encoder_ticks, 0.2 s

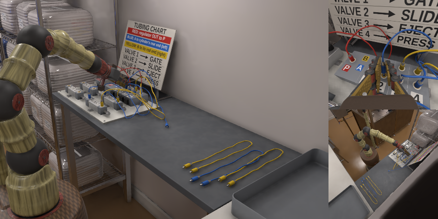R joints -39 -17 62 74 -70 15 79, 633 413 90, 77 33 -56, 39 -92 0, 11. Torso joints 41. Camera -170 -1027 635, 54 75 -39, 81 -59 0
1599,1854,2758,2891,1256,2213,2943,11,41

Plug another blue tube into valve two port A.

1597,1852,2747,2911,1268,2216,2933,0,41
